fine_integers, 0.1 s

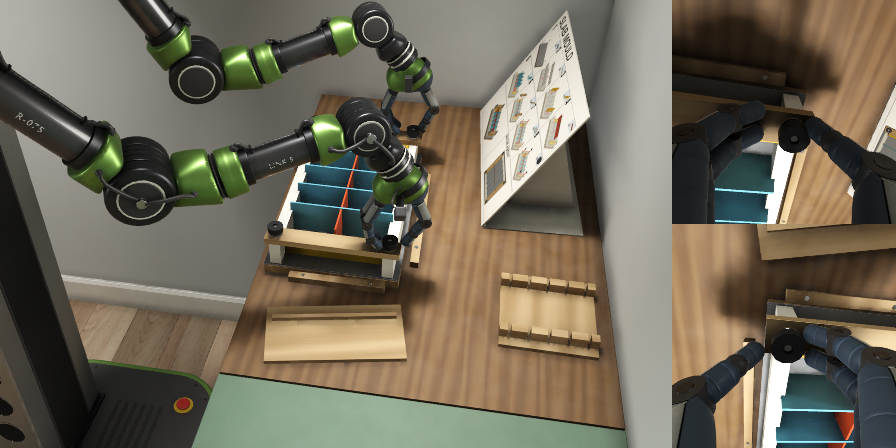R 651 47 957, -7 -1 -100, -98 -20 7, 33, tips 0 -25 146, 12 24 147, -12 25 146. L 642 404 958, 5 1 -100, 100 7 5, 34, tips 0 27 146, 12 -24 146, -12 -25 147. Base. Camera 737 -956 1833, -14 75 -64, 98 18 0
65122,4658,95743,23957,-19498,-729,3293,0,-2549,14556,1152,2443,14696,-1152,2464,14633,64152,40438,95789,21214,22739,587,3364,0,2650,14615,1152,-2382,14612,-1151,-2466,14681,0,0,0

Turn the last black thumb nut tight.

65075,4559,95780,23974,-19509,-738,3318,0,-2540,14561,1151,2435,14701,-1151,2488,14643,63612,37922,95764,21266,22685,574,3501,0,2746,14569,1151,-2417,14621,-1152,-2513,14633,7,-4,-7
